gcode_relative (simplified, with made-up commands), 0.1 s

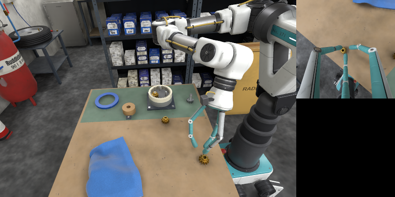R 390 190 882, 29 34 -89, 5 -94 -34, 27, tips 0 -20 200, 17 10 199, -17 10 200. Base. Camera 578 491 1374, -5 -76 -65, -99 12 -6

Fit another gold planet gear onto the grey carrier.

G91 G1 X-0.7 Y2.7 Z-0.3 A0.2 B-0.1 C0.3 S27.8
